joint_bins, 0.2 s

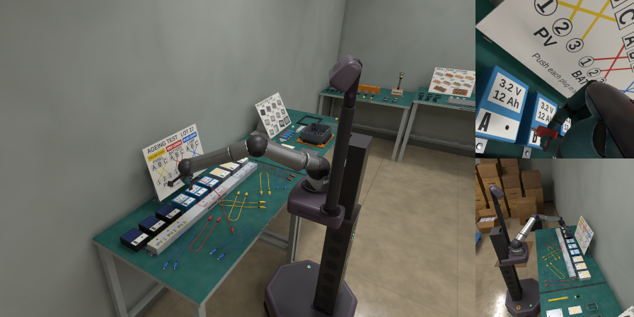R joints -46 64 -26 52 -22 63 56, 658 253 131, -15 -39 -91, 94 -35 -1, 0, tips 18 37 124, 16 58 125, 6 45 63, -10 43 56, -22 42 51. Torso joints 687. Base. Camera -279 1302 1040, 46 -75 -47, -85 -52 0

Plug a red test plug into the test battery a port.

128 137 127 124 127 126 133 0 128 125 129 127 130 129 128 128 128 128 128 128 128 128 128 128 128 128 128
